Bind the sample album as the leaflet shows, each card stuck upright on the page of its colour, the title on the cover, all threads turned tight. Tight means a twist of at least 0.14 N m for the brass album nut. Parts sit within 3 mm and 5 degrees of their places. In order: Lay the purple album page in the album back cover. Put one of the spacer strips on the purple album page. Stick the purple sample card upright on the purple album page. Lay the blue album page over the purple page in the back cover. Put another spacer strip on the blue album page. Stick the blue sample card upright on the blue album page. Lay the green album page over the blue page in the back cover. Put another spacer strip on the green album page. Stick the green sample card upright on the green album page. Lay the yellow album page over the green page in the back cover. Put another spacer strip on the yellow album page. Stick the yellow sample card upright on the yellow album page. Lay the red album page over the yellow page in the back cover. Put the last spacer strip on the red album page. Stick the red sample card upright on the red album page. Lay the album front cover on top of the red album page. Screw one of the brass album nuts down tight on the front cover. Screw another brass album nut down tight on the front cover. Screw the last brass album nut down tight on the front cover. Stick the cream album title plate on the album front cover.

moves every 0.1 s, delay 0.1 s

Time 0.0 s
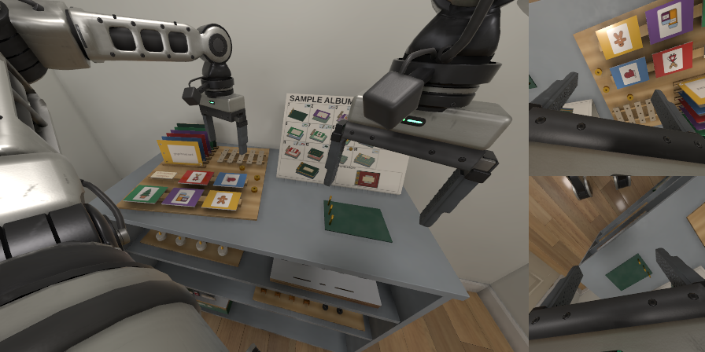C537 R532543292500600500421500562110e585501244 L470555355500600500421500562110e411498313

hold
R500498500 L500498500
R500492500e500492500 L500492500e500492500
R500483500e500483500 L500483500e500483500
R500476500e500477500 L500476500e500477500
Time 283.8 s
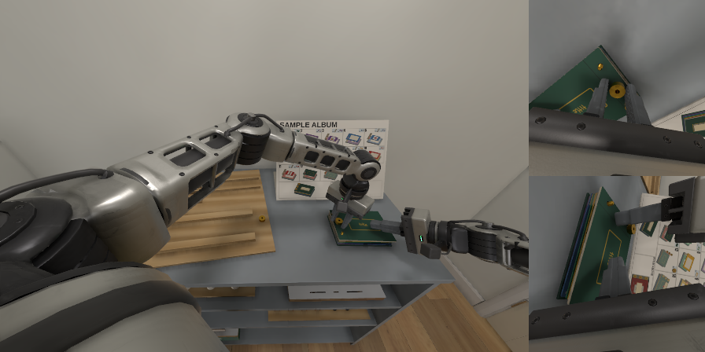C537 R576608332439550561464413535000e598538241 L554613337500600500416500555026e486536329

L500500500500443500500e501495499
L500500500500443500500
L501500500501443500500
L500501500501443500500
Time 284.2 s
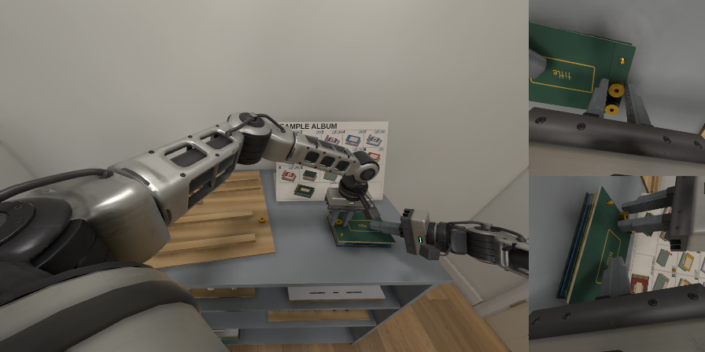C537 R576610332439550561464413535000e597540241 L554615337500600500403500474026e486537329

L500500500500443500500e500497500
L500500500500443499500
L500499500501445500500
L500499500500454500500
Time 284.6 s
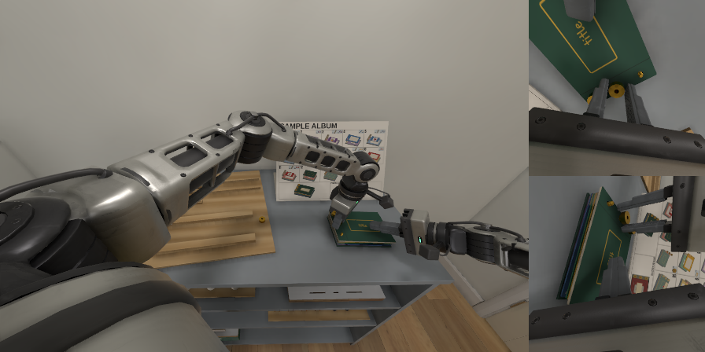C537 R576609332439550561464413535000e597539241 L554614337500600500445500417026e486536329

L500500500500467500500e500498500
L500501500500482500500
hold
hold
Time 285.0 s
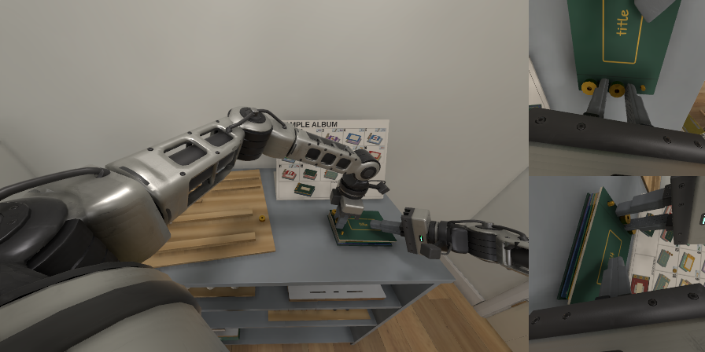C537 R576608332439550561464413535000e598538241 L554613337500600500483500402026e486534329

L500500500500500500500
hold
L500500500500502500492
L500500500500512500500
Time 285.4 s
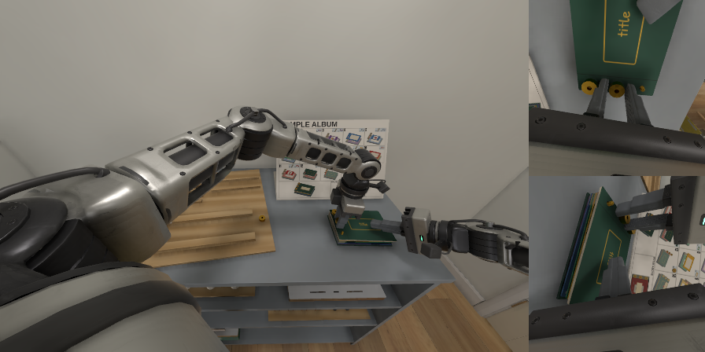C537 R576608332439550561464413535000e598538241 L554613337500600500480500402020e486534329

L500500500500524500500
L500500500500539500500
L500500500500551500500e500500500
L500500500500556500500
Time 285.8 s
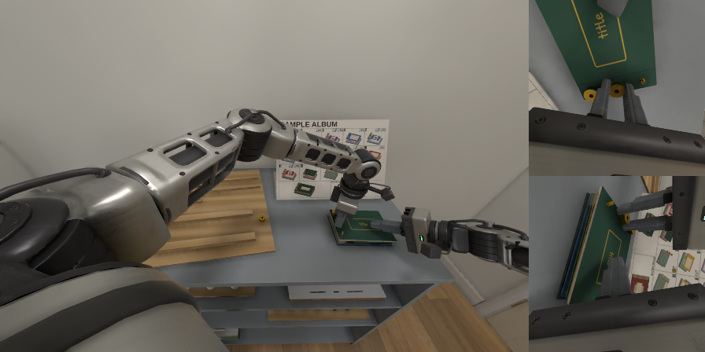C537 R576609332439550561464413535000e597539241 L554614337500600500427500431020e486536329

L500500500500557500500
L500500500499557500500
L500500500499557500500e501500500
L500500500500557500500
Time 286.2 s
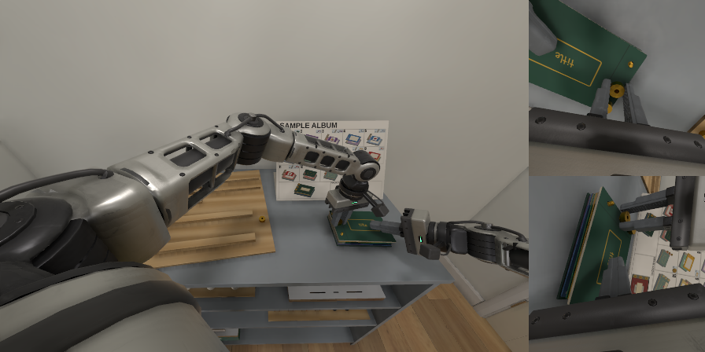C537 R576609332439550561464413535000e597539241 L554614337500600500400500497020e486537329

L500500500500557500500
L500500500500557500500
L500500500500557500500
L500500500500557500500e501499500
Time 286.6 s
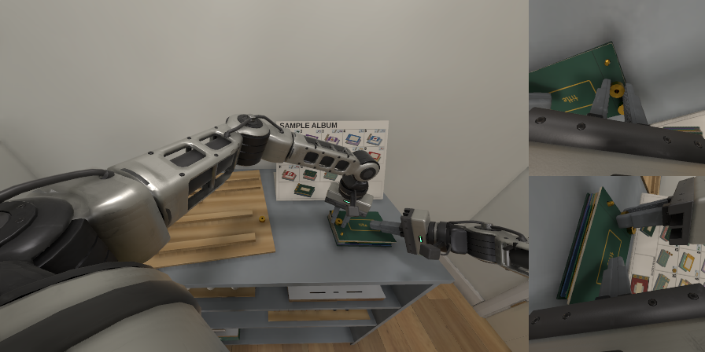C537 R576609332439550561464413535000e597539241 L554614337500600500438500578020e485538329

L500500500500557500500
L500500499500558500500
L500500499500558500500
L500500500500557501500e501500499
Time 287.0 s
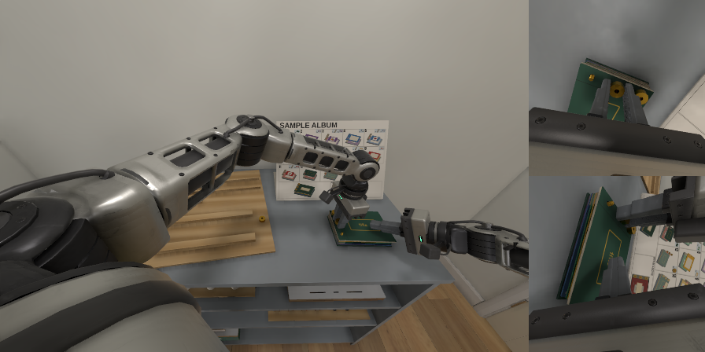C537 R576609332439550561464413535000e597539241 L554614337500600500517500599020e485539329

L500500500500557501500
L500500500500557500500
L500500500499557500500
R500500500 L500500500499557500500e502499500
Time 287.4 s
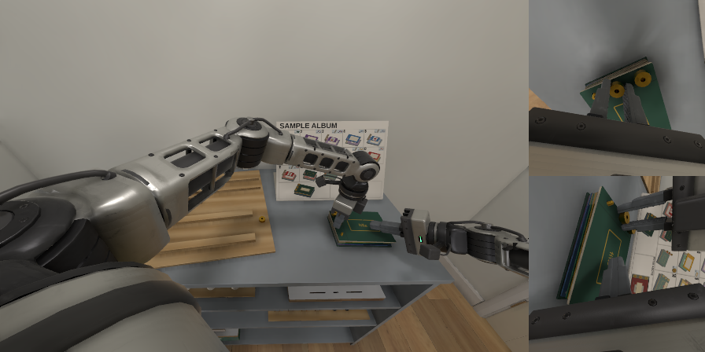C537 R576609332439550561464413535000e597539241 L554614337500600500578500562020e485540329

L500500500500557500500
L500500500500557500500
L500500500500557500500
L500500500500558500500e501499500
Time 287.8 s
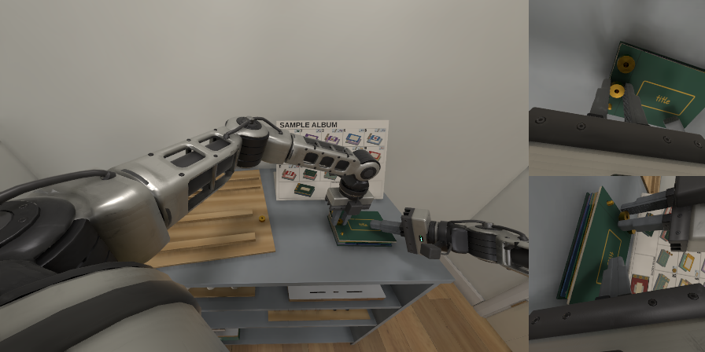C537 R576608332439550561464413535000e597539241 L554613337500600500597500474020e485539329

L500501500500558500500
L500501500500557500500
L500501500500555500500
L500500500499546500500
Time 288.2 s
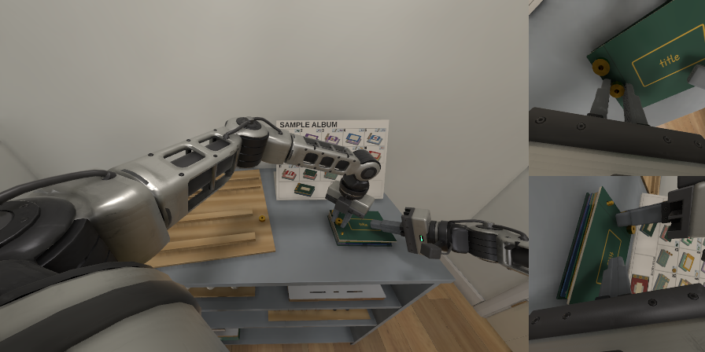C537 R576608332439550561464413535000e598538241 L554613337500600500555500417020e485540329

L500500500499531500506e501498500
L500500500500506500500
L500500500500483500500
L500500500500462500500
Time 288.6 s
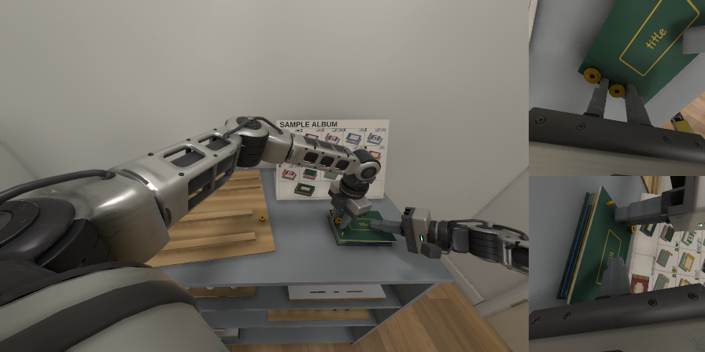C537 R576608332439550561464413535000e598538241 L554613337500600500543500410026e485539329

L499500500500449500500
L500500500501444500500e501497500
L500500500500443500500
L501500500500443500500
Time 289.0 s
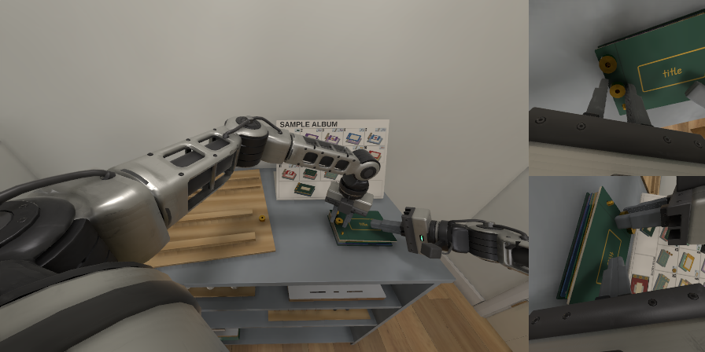C537 R576608332439550561464413535000e598538241 L554613337500600500597500475026e485538329

L500500500500443500500e500499500
L500500500500443500500
L500500500500443500500
L500500500500443500500e501498500
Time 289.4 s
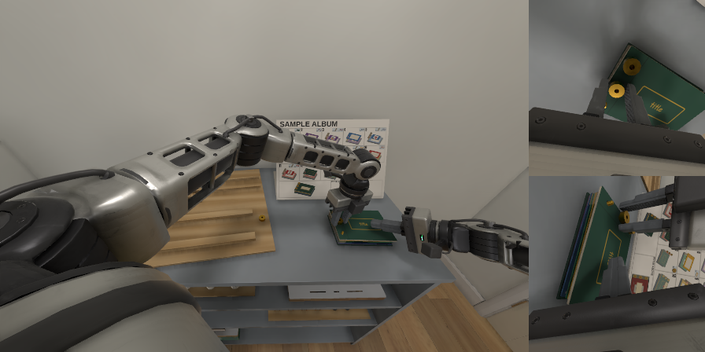C537 R576607332439550561464413535000e598538241 L554613337500600500583500555026e485539329

L500500500500443501500
L500500500500443500500
L500500500500443500500e500499500
L500500500500443500500
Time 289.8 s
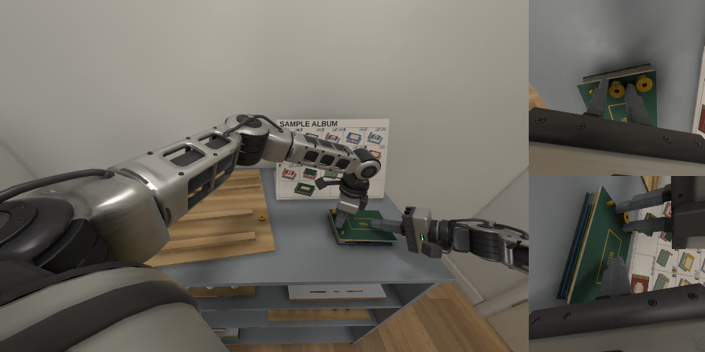C537 R576607332439550561464413535000e598538241 L554613337500600500526500597026e485538329

L500500500500443500500e502497500
L500501500500443500500
L500499500501443500500
L500499499500443500500e501498500
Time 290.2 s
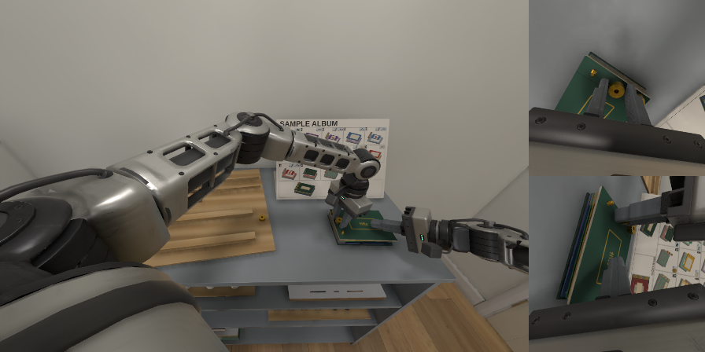C537 R576607332439550561464413535000e598538241 L554612337500600500446500584026e485537329

L499500500500443500500
L500500501500443500500e503495499
L500500500500442500500
L500500500500442500500
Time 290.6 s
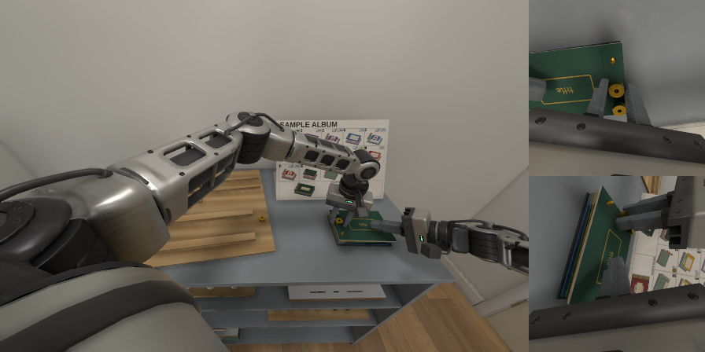C537 R576609332439550561464413535000e597539241 L554614337500600500400500505026e486537329

L500501500500443500500
L500500501500443500500e501497500
L500500500500443500500
L500499499501443500500
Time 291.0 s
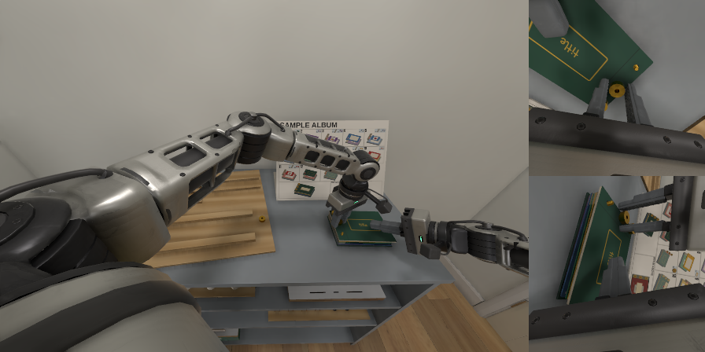C537 R576608332439550561464413535000e597539241 L554613337500600500429500430026e486536329

L500500499501445500500
L500500500500455500500e501498500
L500501501500467500500
L500500500500482500500
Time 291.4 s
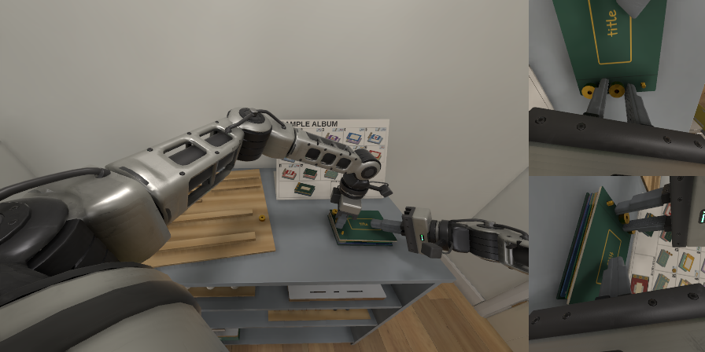C537 R576606332439550561464413535000e598537241 L554612337500600500480500402026e486534329

hold
L500500500500499500500
hold
L500500500500502500492
L500500500500512500500
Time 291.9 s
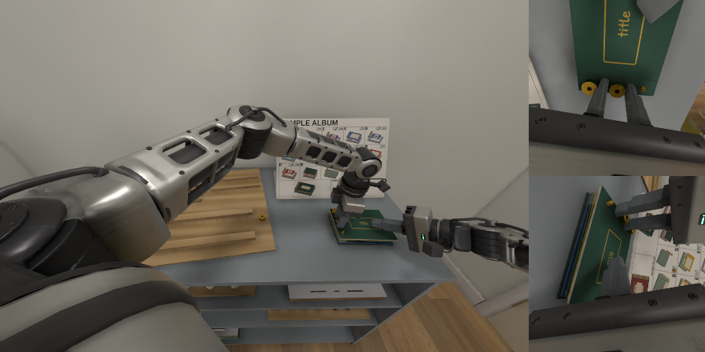C537 R576606332439550561464413535000e598537241 L554612337500600500482500402026e486534329

L500500500500524500500
L500500500500539500500
L500500500500551500497e500500500
L500500500500556500500
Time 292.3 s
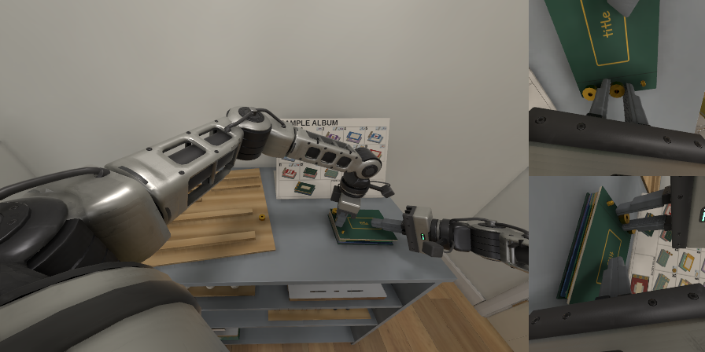C537 R576607332439550561464413535000e598538241 L554612337500600500435500424021e486535329

L500500500500557500500
L500500500499557500500
L500500500499557500500e500502501
L500500500500557500500
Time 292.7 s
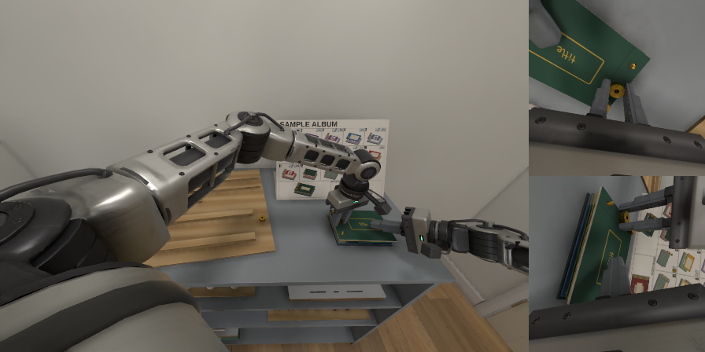C537 R576606332439550561464413535000e598537241 L554612337500600500400500497021e485536329

L500500500500557500500
L500500500500557500500e500501500
L500500500500557500500
L500500500500558500500
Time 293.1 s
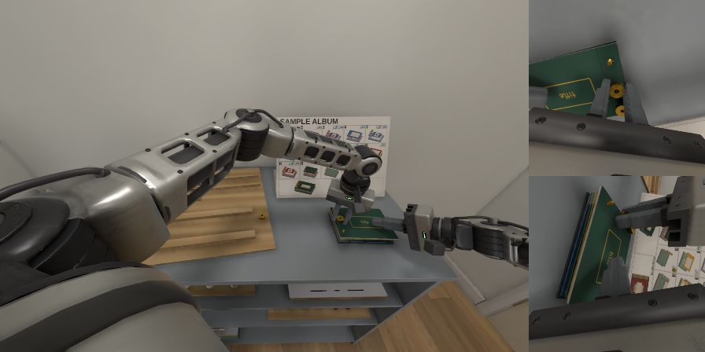C537 R576606332439550561464413535000e598537241 L554611337500600500431500572021e485536329

L500500500500558500500e500501500
L500500500500557500500
L500500500500557500500
L500500500500557500500e500501500
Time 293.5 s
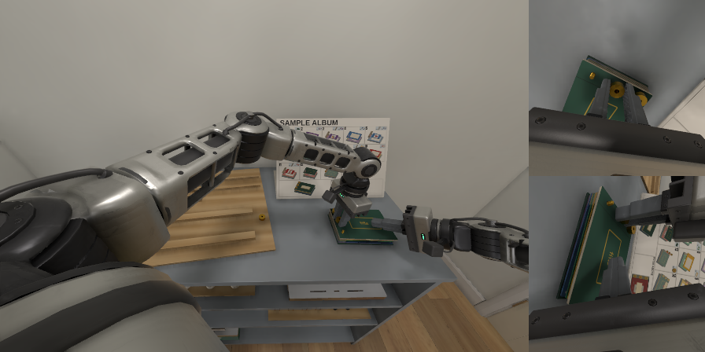C537 R576606332439550561464413535000e598537241 L554612337500600500507500600021e485537329

L500500500500557500500
L500500500500557500500
L500500499500557500500e501500500
L500500499500557500500
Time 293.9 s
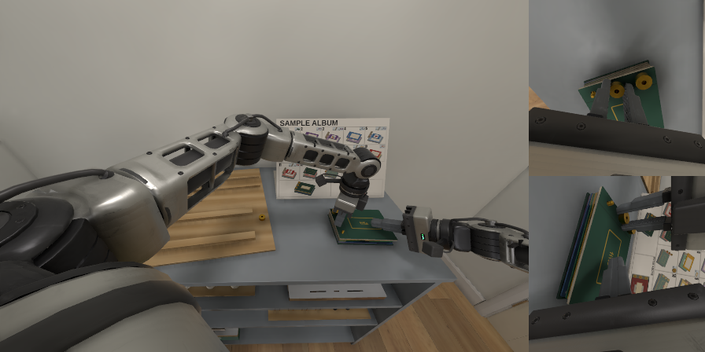C537 R576606332439550561464413535000e598537241 L554612337500600500571500570020e485538329

L500500499500558500500
L500500500500558500500e501500500
L500500500500557500500
L500500500500557500500
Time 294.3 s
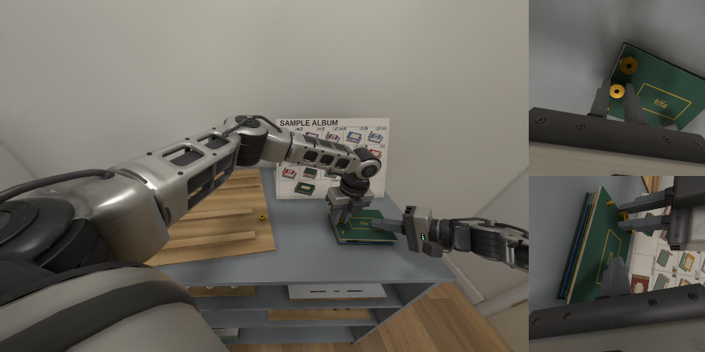C537 R576606332439550561464413535000e598537241 L554612337500600500600500494020e485538329

L500500500500557501500e502501499
L500501500500557501500
L500501500500555500500
L500501500499546500500
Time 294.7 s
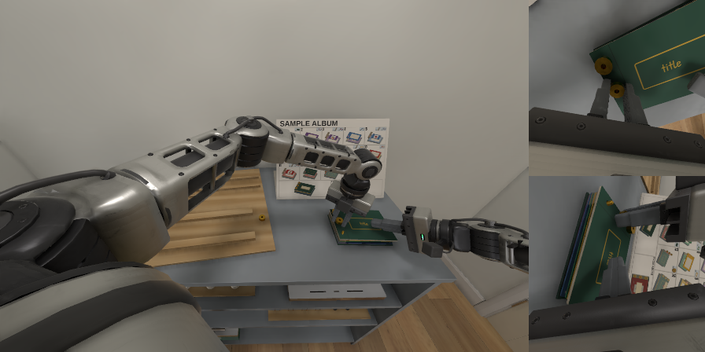C537 R576607332439550561464413535000e598538241 L554613337500600500555500417020e485540329

L499500500499532500506e500499501
L499500500500506500500
L500500500500482500500
L501499501500462500500
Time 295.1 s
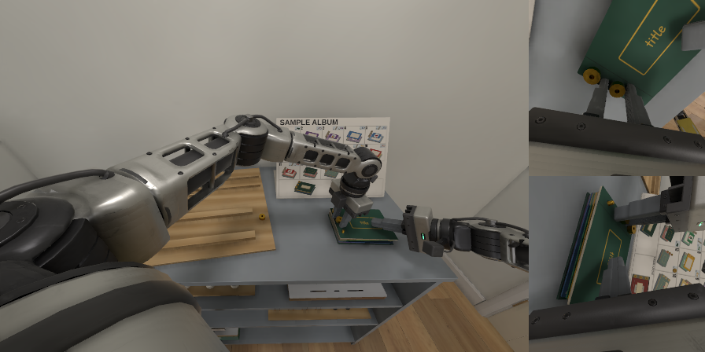C537 R576606332439550561464413535000e598536241 L554611337500600500537500407026e485538329

L500501500500450500500e501498499
L500500500501444500500
L500500500501443500500
L500501499500443500500e501498500
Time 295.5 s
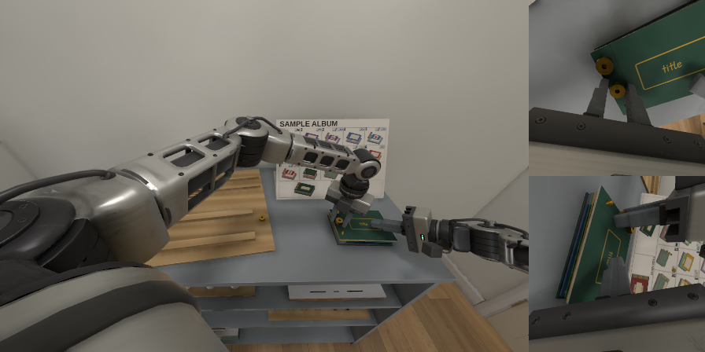C537 R576607332439550561464413535000e598538241 L554613337500600500594500465026e485540329

L500500500500443500500
L500499500500443500500
L500500500500443500500
L500500500500443500500e501497500
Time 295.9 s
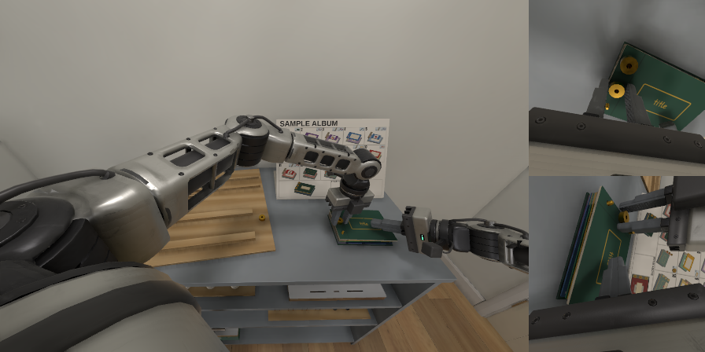C537 R576607332439550561464413535000e598538241 L554613337500600500593500536026e485539329

L500500500501443500500
L500499500501443500500
L500500500500443500500
L500500500500442500500e501498500
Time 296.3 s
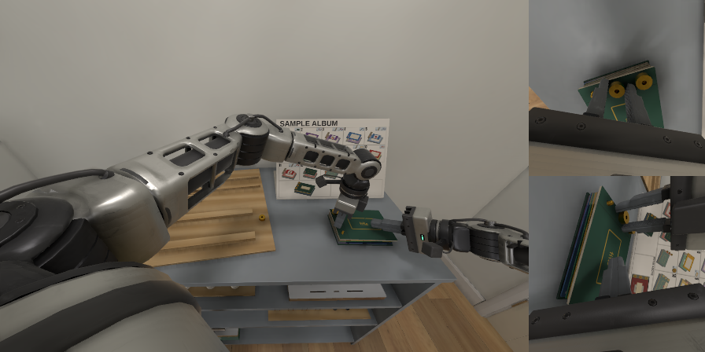C537 R576607332439550561464413535000e598538241 L554612337500600500536500593026e485538329

L500501500500442500500
L500500500500443500500
L500500501500443500500e499498500
L500500501500443500500
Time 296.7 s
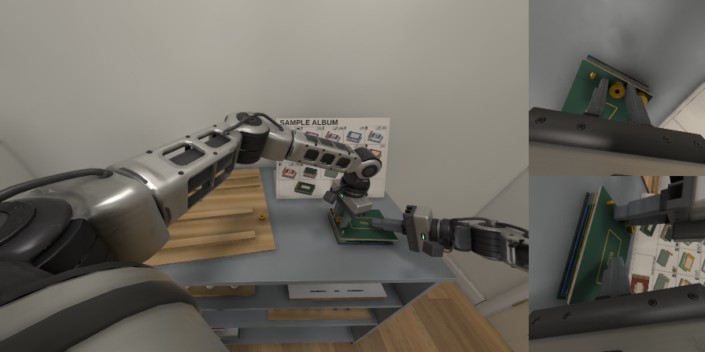C537 R576606332439550561464413535000e598537241 L554612337500600500446500584026e485536329

L500499500500443500500
L500499499500443500500e501496500
L500501500500443500500
L500500500501443500500
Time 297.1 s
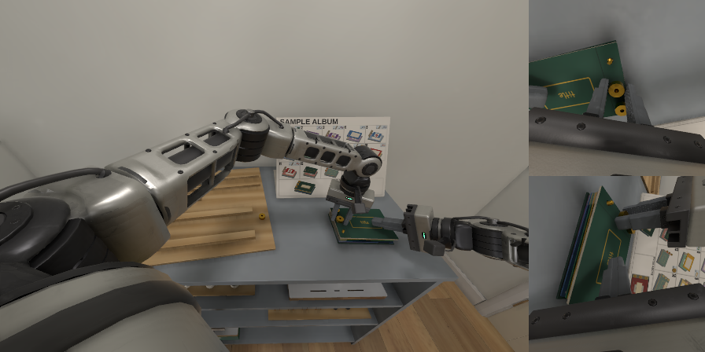C537 R576605332439550561464413535000e598536240 L554610337500600500401500517026e485534329

L500500500501443500500e501497500
L500500500500443500500
L500500500500443500500
L500499500500443500500e501496500
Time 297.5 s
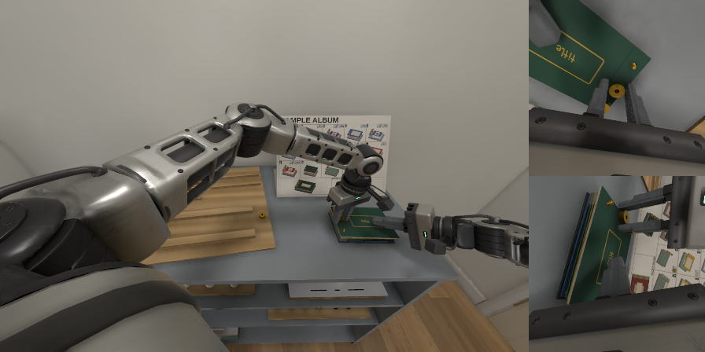C537 R576604332439550561464413535000e598535240 L554609337500600500421500438026e486533329

L500500500500445500500
L501500500501454500500
L500501500501467500500
L499500500500482500500
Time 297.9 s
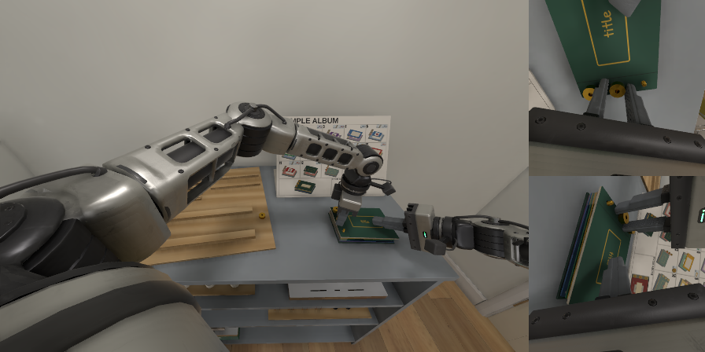C537 R576604332439550561464413535000e598535240 L554610337500600500472500404026e486532329

hold
L500500500
hold
L500500500500502500492
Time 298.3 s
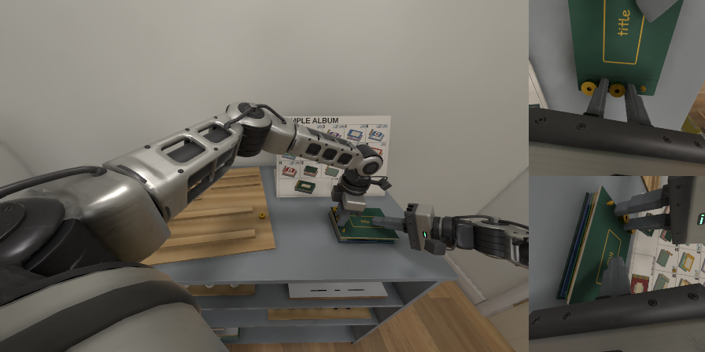C537 R576604332439550561464413535000e598535240 L554610337500600500482500402026e486532329

L500500500500512500500
L500500500500524500500
L500500500500539500500
L500500500500550500496e499501501
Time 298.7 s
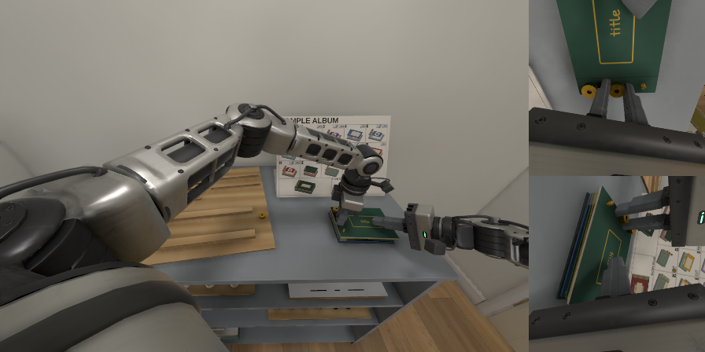C537 R576604332439550561464413535000e598535240 L554610337500600500459500409021e486533329

L500500500500556500500
L500500500500557500500
L500500500499557500500e499501500
L500500500499557500500
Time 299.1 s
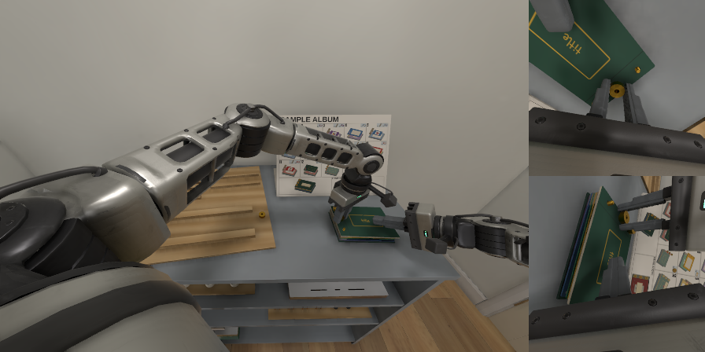C537 R576604332439550561464414535000e598535240 L554610337500600500403500477021e485534329

L500500499500557500500
L500500500500557500500
L500500500500557500500e500501500
L500500500500557500500
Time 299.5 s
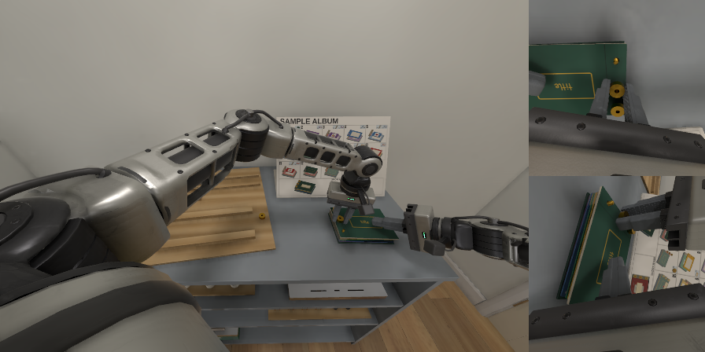C537 R576605332439550561464413535000e598536240 L554611337500600500417500556021e485536329

L500500500500558500500
L500500500500558500500e501501501
L500500500500557501500
L500500500500557501500
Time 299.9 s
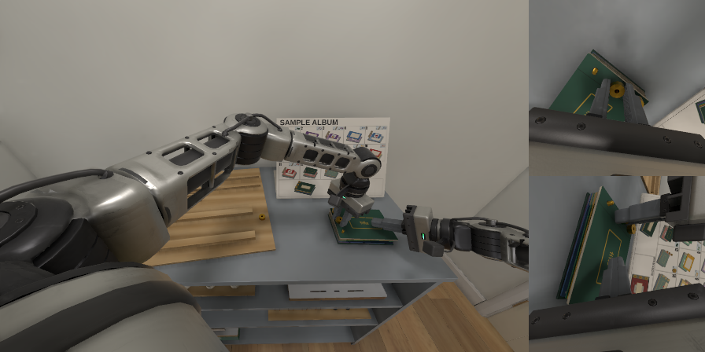C537 R576604332439550561464413535000e598535240 L554609337500600500486500599021e485535330

L500500500500557500500e500500500
L500500500499557500500
L500500500499557500500
L500500500500557500500e500501500
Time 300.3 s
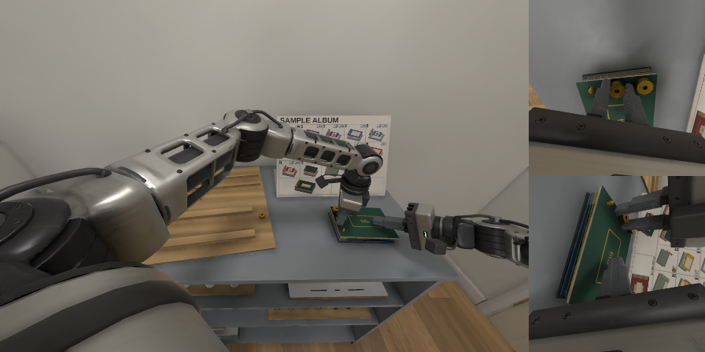C537 R576604332439550561464413535000e598535240 L554610337500600500564501577021e485537329

L500500500500557500500
L500500500500557500500
L500500500500557500500e500500500
L500500500500557500500
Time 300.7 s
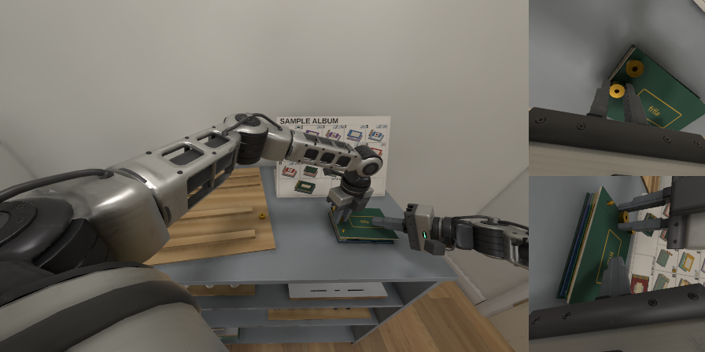C537 R576605332439550561464413535000e598536240 L554611337500600500600500505021e485538329

L500500500500558500500
L500500500499558500500e500501500
L500500500499557500500
L500500500500555500500
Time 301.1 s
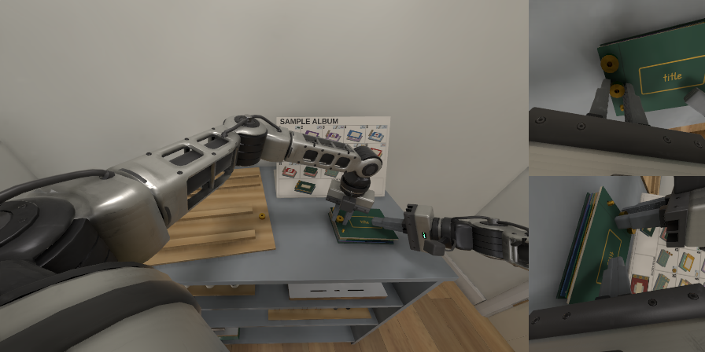C537 R576605332439550561464413535000e598536240 L554611337500600500577500436021e484538329

L500500500500545500500
L500500500500531500510e501498500
L500500500500507500506
L501500500500483500500
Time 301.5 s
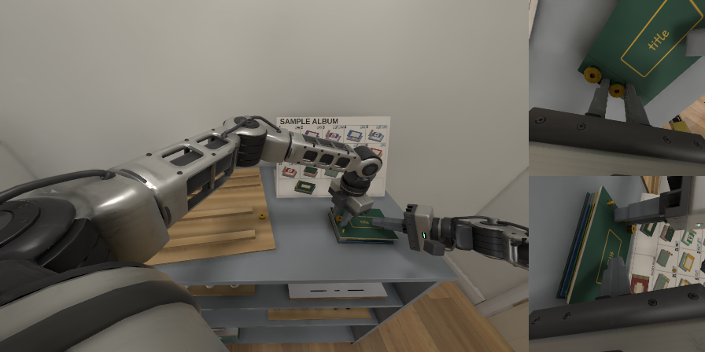C537 R576605332439550561464413535000e598536240 L554611337500600500533500406027e484538329

L500501499500462500500
L500500500500449500500e500499500
L500500500500443500500
L500500500500442500500
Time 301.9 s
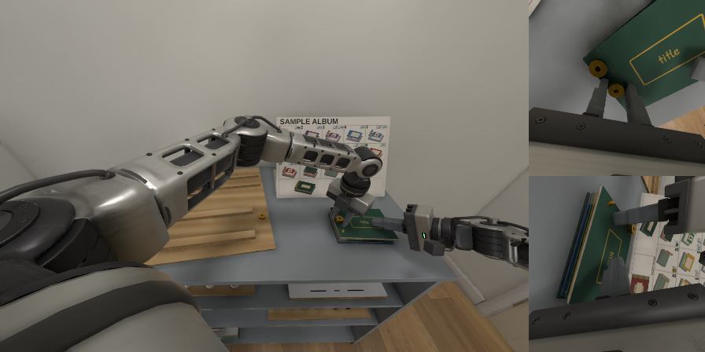C537 R576605332439550561464413535000e598536240 L554611337500600500585500447027e485538329

L500500500500443500500e500497500
L500500500501443500500
L500499500501443500500
L500500499500442500500e500499500
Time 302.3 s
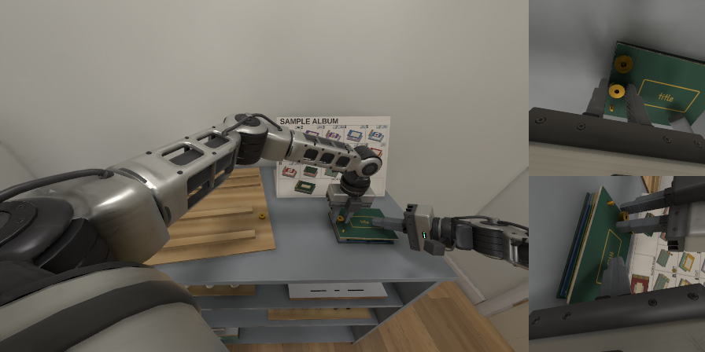C537 R576605332439550561464413535000e598536240 L554611337500600500596500527027e485538329

L500500500500442500500
L500500500500443500500
L500501500500443500500e501498500
L500500501500442500500
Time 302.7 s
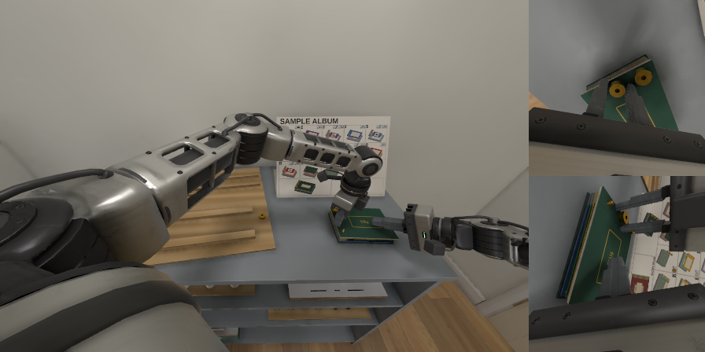C537 R576604332439550561464413535000e598535240 L554610337500600500544500590027e485537329

L500499500500442500500
L500500500500443500500e500497500
L500501500500443500500
L500500500500443500500
